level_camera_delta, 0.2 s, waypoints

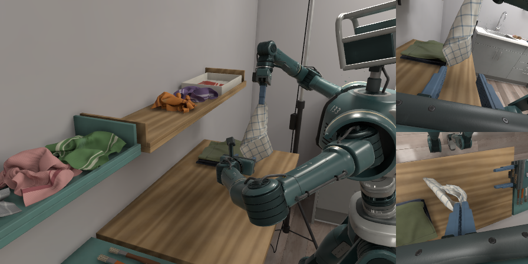R 257 322 1276, -8 95 -32, -31 -33 -89, 2. L 173 486 1086, 40 17 90, 91 0 -40, 55. Base. Camera 1509, 0 33 94, 100 -1 0

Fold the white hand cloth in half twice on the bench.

R501498502506484504498 L500500500500500500500 B500500500
